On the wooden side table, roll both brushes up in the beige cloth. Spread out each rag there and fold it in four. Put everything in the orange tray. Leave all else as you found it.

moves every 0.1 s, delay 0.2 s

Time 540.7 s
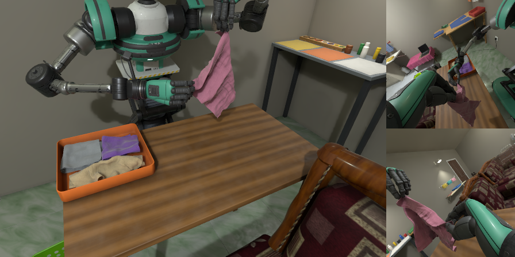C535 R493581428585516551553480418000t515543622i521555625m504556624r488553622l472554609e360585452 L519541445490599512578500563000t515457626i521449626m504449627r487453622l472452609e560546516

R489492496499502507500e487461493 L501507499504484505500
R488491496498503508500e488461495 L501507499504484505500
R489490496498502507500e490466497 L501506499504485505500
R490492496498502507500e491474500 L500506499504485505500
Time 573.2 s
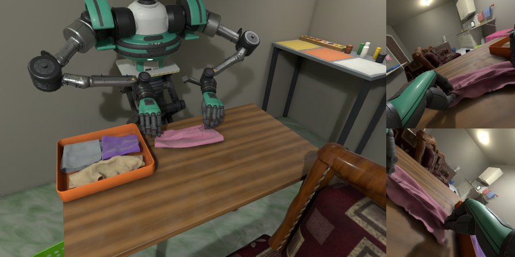C535 R464634431508592463531462413000t514542626i522550625m504550626r487547622l473549610e373580442 L511633445486589456468538587000t516456622i521443625m504443625r487447622l472445609e565581551

R501495497502497498500 L502494498502498499500
R502489493505494495500 L504489497503496499500
R503484490507492494500 L504483496505494498500
R503481489508491493500 L504481496506493498500
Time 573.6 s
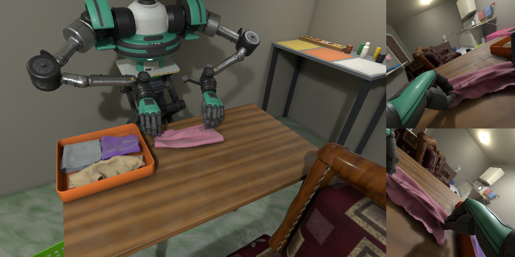C535 R464632430512593466533464413000t514542626i522550625m504550626r487547622l473549610e370577442 L512631445488590458466536587000t516456622i521443625m504443625r487447622l472445609e565581550

R503478488509491493500 L505478496506494499500
R503475488509491493500 L505477496506495500500e503488487
R503474490509493494500 L504476497506496501500
R502474491509495495500 L503475498507497501500
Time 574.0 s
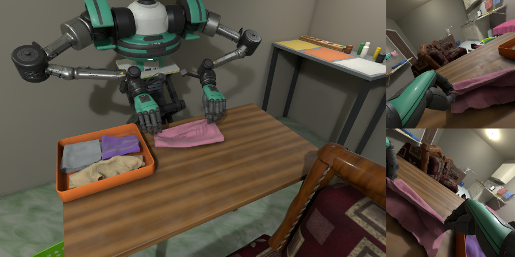C535 R466624426524595479541471414000t514542626i522550625m504550626r487547622l473549610e361569444 L514623443492593464459530586000t516456622i521443625m504443624r487447622l472445609e566578545

R502474492509497497500e490481502 L502475499506498503500
R501473493509498498500 L501475499505500504500
R502472495509499499500 L502474500505500506500
R501471495509499499500 L502473500505501507500
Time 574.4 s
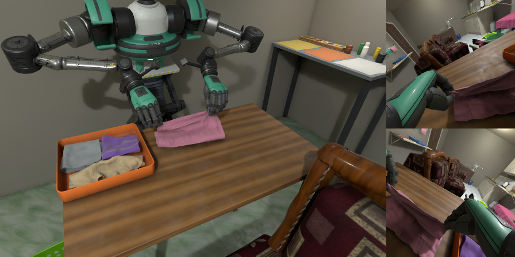C535 R468614423529595492544479413000t514542626i522550625m504550626r487547622l473549610e357562445 L514613443490595472456521587000t516456622i521443625m504443624r487447622l472445609e567573541

R501471495508499500500 L502472500505501507500
R501470495508500500500 L501472500505501508500
R501470496508500501500 L501471500505500508500
R500469497508500501500 L501471501505500507500
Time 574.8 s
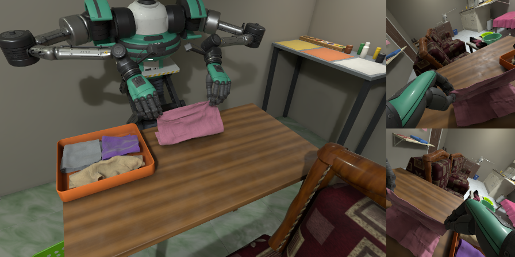C535 R468603422530595504545489411000t514542626i522550625m504550626r487547622l473549610e357558445 L514603443480596479455510589000t516456622i521443625m504443624r487447622l472445609e568568541

R500467499508499501500 L500469502505500506500e502485496
R499465500508500501500 L500467502505500506500e501484494
R498464501508500502500 L499465502506500506500e501485493
R498465502508500502500 L499466503506500505500
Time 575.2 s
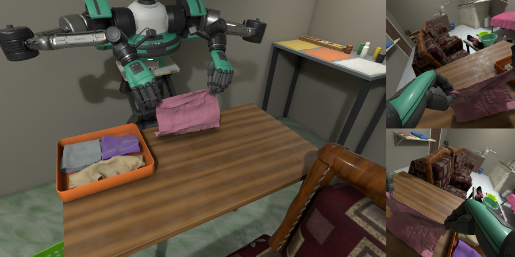C535 R468590422529595515545500411000t514542626i522550625m504550626r487547622l473549610e358554444 L514590444472595486455500589000t516456622i521443625m504443624r487447622l472445609e569563539

R499469502507500502500 L499470503505500504500
R498475502505500501500 L499476503504500503500
R499485502e503492499 L499486502
L500494501
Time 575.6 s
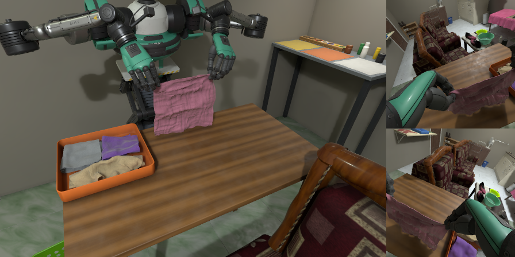C535 R468577423526594523545510411000t514542626i522550625m504551626r487547622l473549610e360550442 L513578446466594493455490589000t516456622i521443625m504443624r487447622l472445609e568558536

hold
hold
hold
hold
